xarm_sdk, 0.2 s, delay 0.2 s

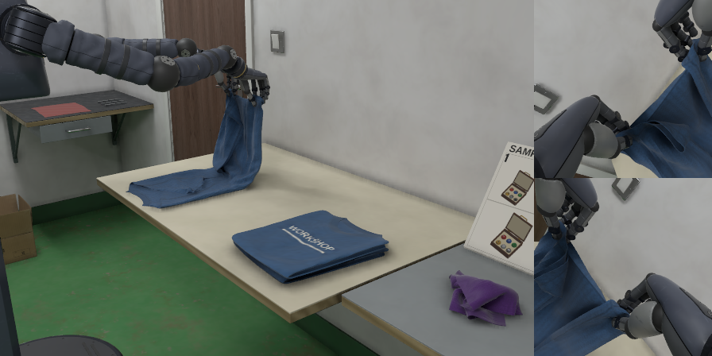R 787 -86 1095, 27 1 -96, 90 35 26, 3, tips 15 34 126, 23 53 126, 4 53 128, -13 48 122, -28 49 109. L 792 93 1096, 28 1 -96, -91 33 -26, 0, tips 15 -40 125, 22 -53 126, 4 -51 126, -13 -47 122, -27 -48 110. Base. Camera -247 -1760 1489, 51 80 -32, 84 -54 -2
right.set_servo_cartesian([786.6, -86.2, 1094.5, 164.9, 5.1, 109.9])
right.set_gripper_position(31)
right.move_thumb(15.4, 34.4, 125.9)
right.move_index(22.9, 52.8, 126.4)
right.move_middle(4.1, 53.0, 127.9)
right.move_ring(-12.9, 48.2, 122.2)
right.move_little(-27.9, 49.2, 109.3)
left.set_servo_cartesian([791.9, 93.3, 1095.6, -164.9, 6.0, -108.6])
left.set_gripper_position(0)
left.move_thumb(15.3, -40.0, 124.8)
left.move_index(22.2, -53.0, 126.3)
left.move_middle(3.9, -51.3, 126.2)
left.move_ring(-12.7, -47.2, 121.9)
left.move_little(-27.2, -48.4, 109.6)
base.move(0.0, 0.0, 0.0)

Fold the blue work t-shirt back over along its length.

right.set_servo_cartesian([783.1, -85.8, 1080.1, 165.5, 4.9, 110.0])
right.set_gripper_position(0)
right.move_thumb(16.7, 59.3, 116.1)
right.move_index(20.2, 38.9, 121.0)
right.move_middle(4.7, 42.4, 122.5)
right.move_ring(-12.5, 47.3, 121.5)
right.move_little(-27.8, 49.1, 109.3)
left.set_servo_cartesian([788.3, 93.4, 1081.6, -165.6, 5.8, -108.2])
left.move_thumb(17.5, -60.9, 116.6)
left.move_index(20.2, -40.2, 121.5)
left.move_middle(4.3, -44.6, 122.8)
left.move_ring(-12.7, -47.3, 121.8)
base.move(0.1, 0.0, 0.0)
